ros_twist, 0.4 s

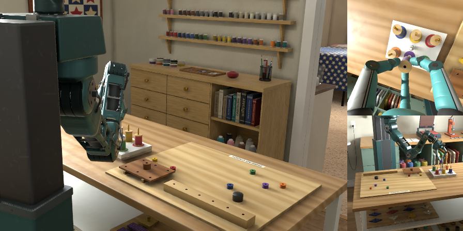R 590 225 974, 27 14 -95, -55 -79 -27, 26, tips 0 -21 151, 18 11 152, -19 11 152. Base. Camera -633 -582 1404, 88 39 -27, 42 -91 2

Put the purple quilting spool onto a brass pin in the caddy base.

twist: {linear: {x: 0.001, y: 0.000, z: -0.010}, angular: {x: 0.00, y: 0.00, z: 0.00}}
gripper: {position: 0.011}
thumb: {thumb_x: 0.000, thumb_y: 0.000, thumb_z: 0.000}
index: {index_x: 0.000, index_y: 0.000, index_z: -0.002}
middle: {middle_x: 0.000, middle_y: 0.000, middle_z: 0.000}
cmd_vel: {linear: {x: 0.000, y: 0.000}, angular: {z: 0.000}}
